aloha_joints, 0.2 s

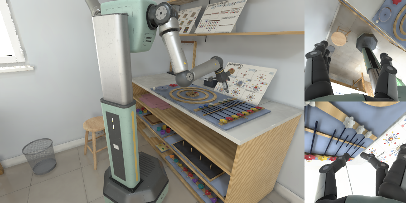R joints -11 21 31 109 -45 -75 14, 443 -553 940, 35 -39 -85, 93 23 27, 26, tips 0 -23 145, 23 103 129, 0 21 146, -23 103 129. L joints 161 52 -139 121 -84 39 -127, 410 330 1315, 0 0 -100, 0 -100 0, 126, tips 0 76 145, 23 -74 147, 0 -74 147, -23 -74 147. Torso joints 888. Base. Camera -786 -691 1308, 78 50 -38, 54 -84 -2
[2.815, 0.908, -2.421, 2.113, -1.461, 0.680, -2.213, 1.00, 0.000, 0.076, 0.145, 0.023, -0.074, 0.147, 0.000, -0.074, 0.147, -0.023, -0.074, 0.147, -0.199, 0.368, 0.543, 1.895, -0.786, -1.302, 0.244, 0.21, 0.000, -0.023, 0.145, 0.023, 0.103, 0.129, 0.000, 0.021, 0.146, -0.023, 0.103, 0.129, 0.888, 0.000, 0.000, 0.000]

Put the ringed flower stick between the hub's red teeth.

[2.814, 0.907, -2.421, 2.111, -1.461, 0.680, -2.214, 1.00, 0.000, 0.076, 0.145, 0.023, -0.074, 0.147, 0.000, -0.074, 0.147, -0.023, -0.074, 0.147, -0.183, 0.384, 0.573, 1.872, -0.707, -1.523, 0.128, 0.21, 0.000, -0.023, 0.144, 0.023, 0.103, 0.129, 0.000, 0.021, 0.146, -0.023, 0.103, 0.129, 0.888, 0.000, 0.000, 0.000]
